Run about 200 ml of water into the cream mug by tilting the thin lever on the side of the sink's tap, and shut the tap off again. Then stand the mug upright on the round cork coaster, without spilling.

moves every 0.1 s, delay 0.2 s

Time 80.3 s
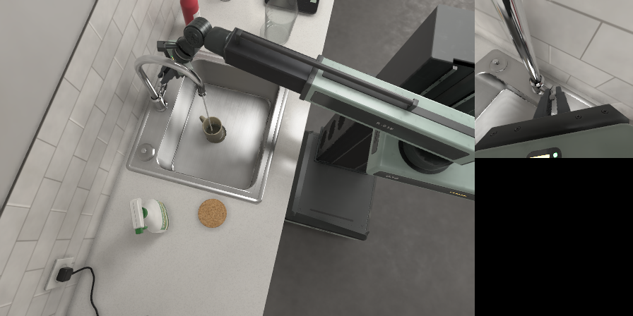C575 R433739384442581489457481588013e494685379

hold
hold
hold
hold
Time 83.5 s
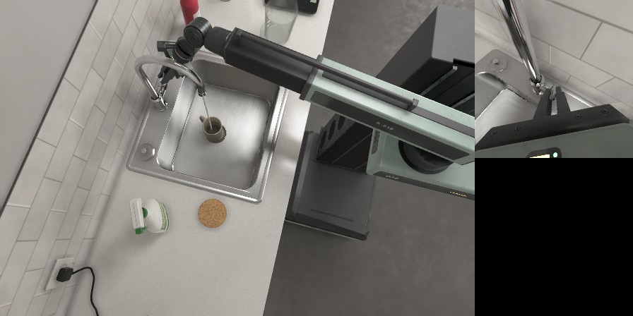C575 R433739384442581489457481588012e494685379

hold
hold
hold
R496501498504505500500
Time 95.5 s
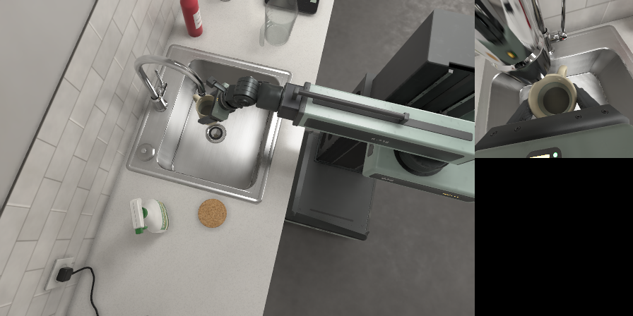C575 R470747358446583514526500597078e531692341

hold
R505500497
R509500494
R510499486500499500500
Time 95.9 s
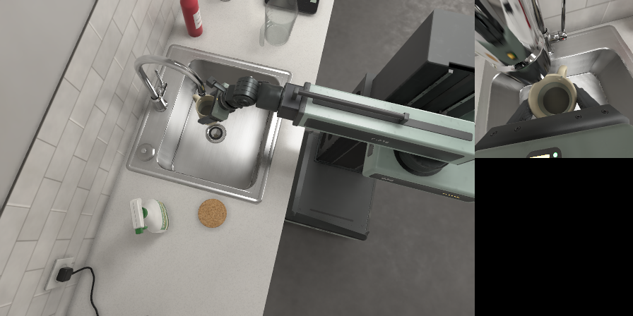C575 R471747357446583514526500597078e531692341

R507500476500497500500
R501500465500496500500
R494500457500494500500
R491500452500493500500
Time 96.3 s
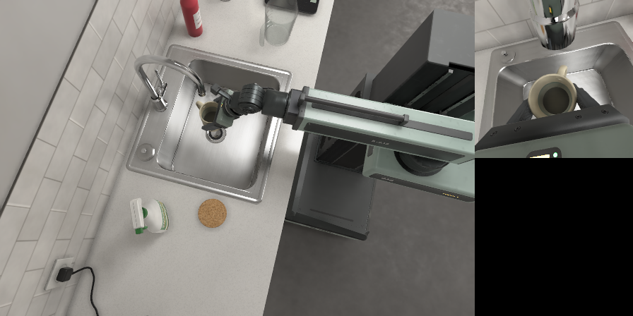C575 R473747350446583513523500597078e534692336

R492499451500492500500
R495499450500491501500
R497499449499491501500
R499500449499490500500
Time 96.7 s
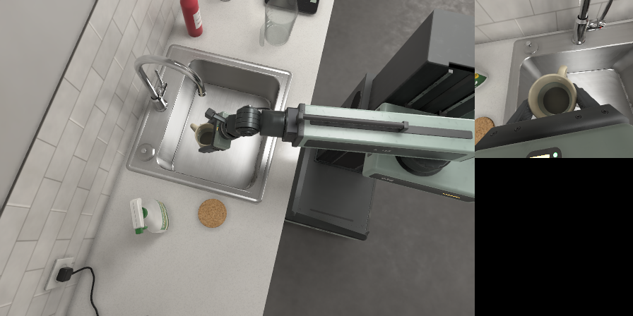C575 R470747329445583508513499599078e532692323

R502500449500490500500
R503500449500490500500
R504500449499490500500
R505500450499491500500
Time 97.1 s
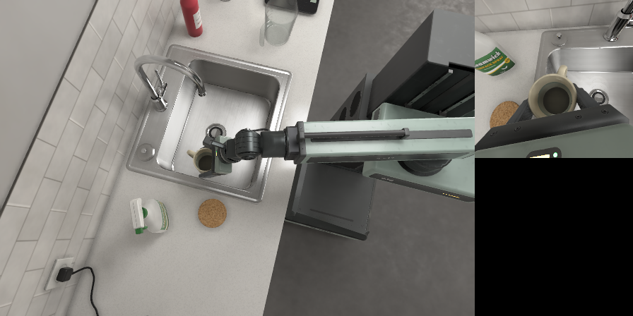C575 R470747307444583500499499600078e532692309

R506499450500491500500
R506499452500491501500
R505499457499491500500
R505500465499493500500
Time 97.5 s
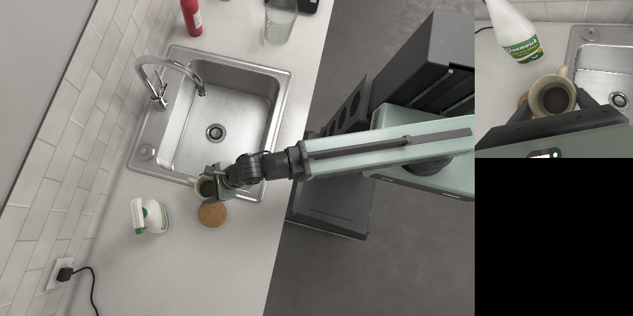C575 R472747284445583492485499599078e534692295

R504500472500495500500
R503500481500496500500
R502500488
R501499495
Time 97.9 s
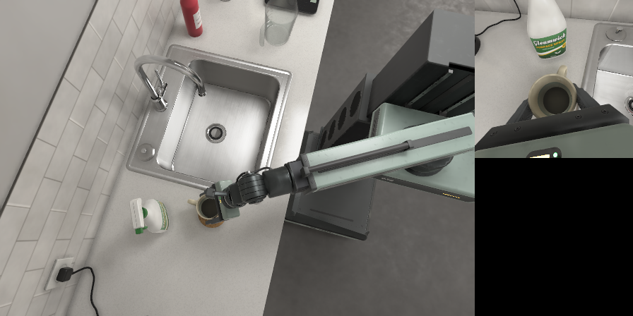C575 R473747270446583487476499597078e534692285

R501499498500499501500
hold
hold
hold
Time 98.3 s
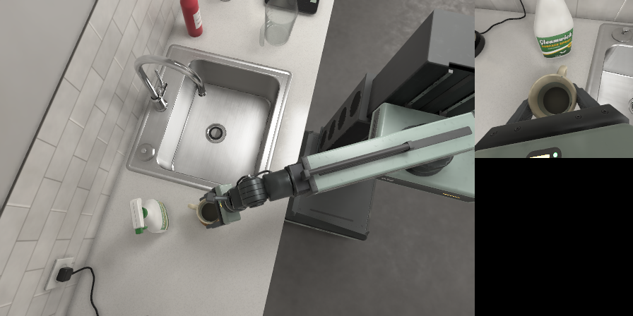C575 R474747268446583486474499596078e534692283

R501505501e501506501
R501511501e501513501
R500514500e501516501
R500511500e500513500
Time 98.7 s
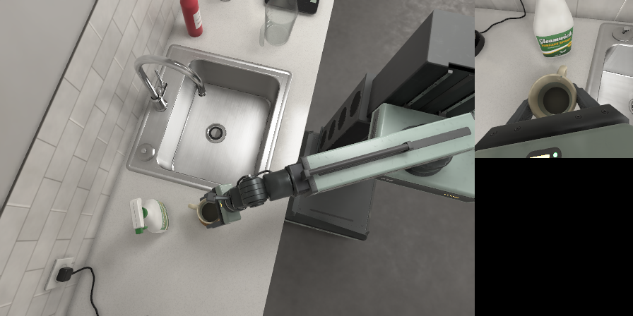C575 R474750268446583486474500596078e535694284

R501505500e499506500
R502501500500500499500e499502500
Re499501501
hold
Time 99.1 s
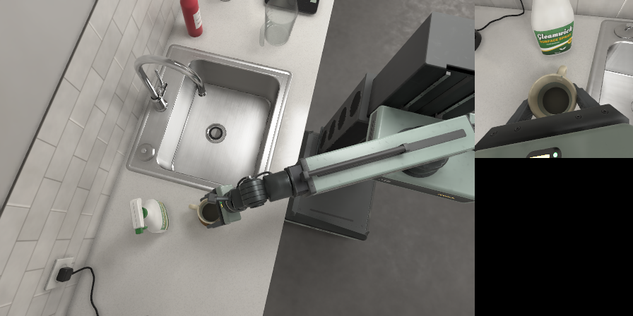C575 R473752268445582486473499596078e535697283

hold
R501502499499501499532
hold
hold
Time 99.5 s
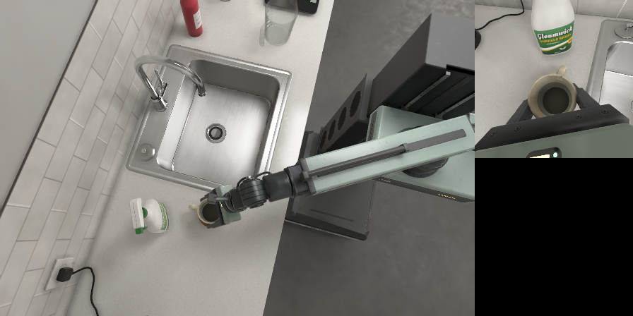C575 R473752268445582486474499596078e535697283

hold
hold
R500500501
hold
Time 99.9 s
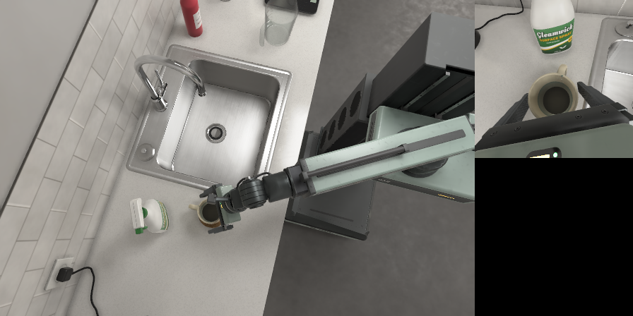C575 R474753268446583486474499597110e535697283

hold
hold
R500497500
R500491500e500491501
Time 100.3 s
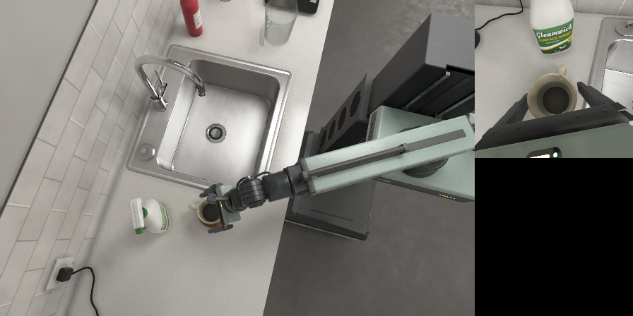C575 R474753268446583486474500597110e534697283

R500483500e500484501
R500476500e502479501
R500471500e504478502
R500471500e504478502
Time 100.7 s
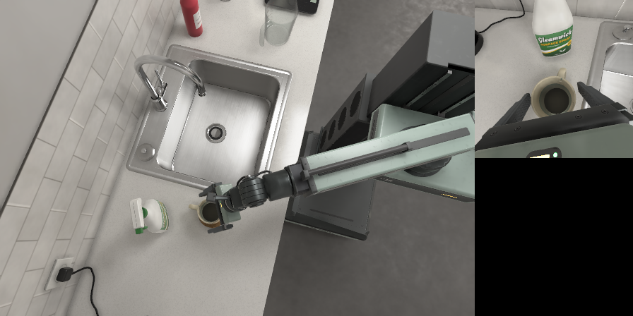C575 R474748268446583486474500597110e535694283

R500473500e502478501
R500475499e500478500
R500475499e500478500
R500475500e501478501
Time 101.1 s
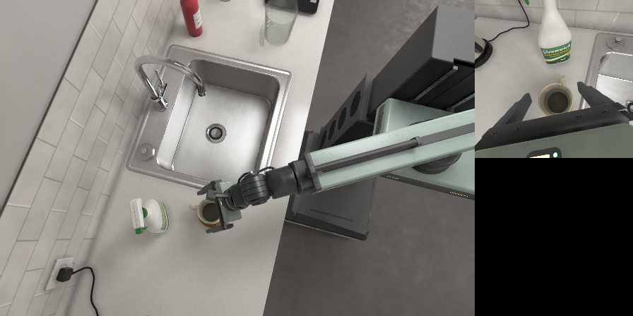C575 R474737268444582485474500597110e536683284

R500477500e499478501
R500483500e497481500
hold
hold
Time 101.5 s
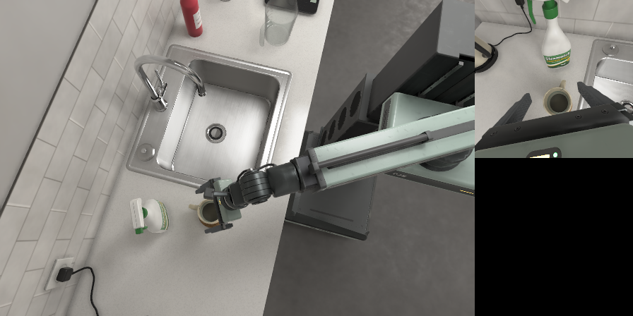C575 R474728268445582486474500597110e535673283

hold
hold
hold
hold
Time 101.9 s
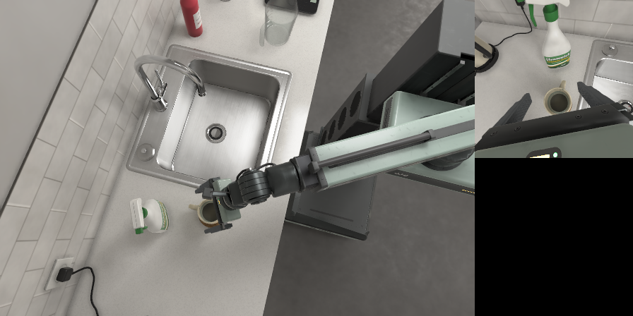C575 R474727268446583486474500597110e534671283

hold
hold
hold
hold
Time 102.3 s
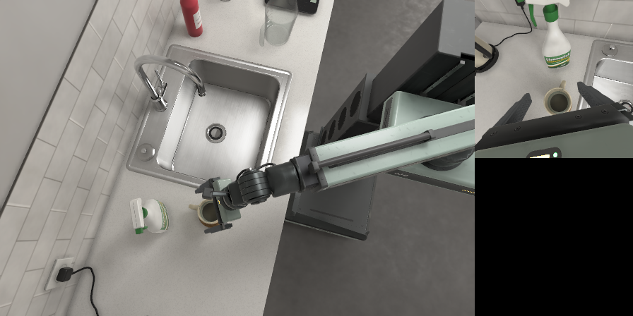C575 R474727268446583486474500597110e535671283

hold
hold
hold
hold
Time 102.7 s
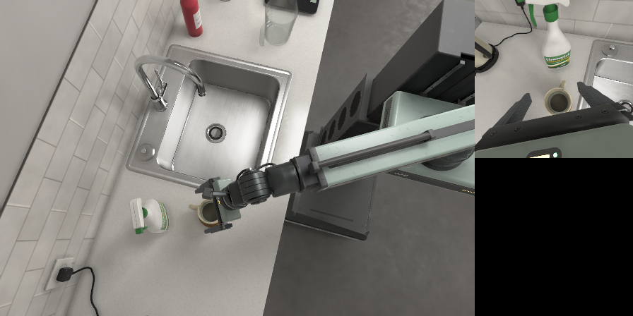C575 R474727268446583486474500597110e535671283

hold
hold
hold
hold
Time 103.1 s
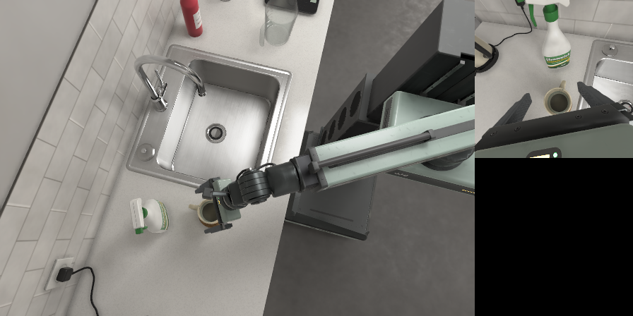C575 R474727268446583486474500597110e535671283

done
